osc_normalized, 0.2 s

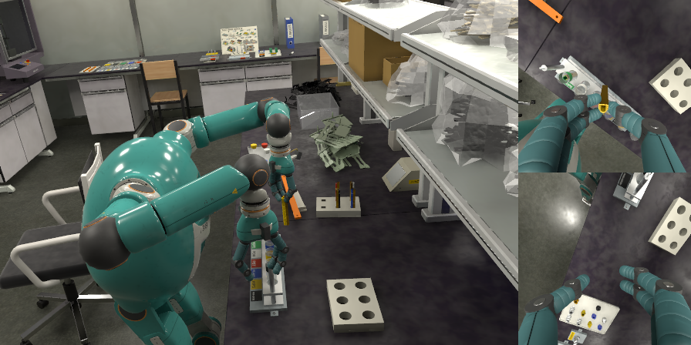R 360 -398 1100, 0 0 -100, 85 53 0, 42, tips 0 -30 146, 12 29 146, -12 29 147. L 393 42 1045, 1 2 -100, 68 -73 -1, 6, tips 0 12 145, 12 -13 147, -12 -11 147. Base. Camera 465 -1198 1702, -10 90 -42, 99 8 -8

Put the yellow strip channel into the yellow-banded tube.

[0.000, 0.000, 0.000, 0.000, 0.000, 0.000, 0.34, 0.000, 0.000, 0.000, 0.000, 0.000, 0.000, 0.000, 0.000, 0.000, -0.095, -0.254, 0.016, 0.002, 0.011, -0.385, 1.00, 0.000, 0.000, 0.000, 0.000, 0.000, 0.000, 0.000, 0.000, 0.000, 0.000, 0.000, 0.000]
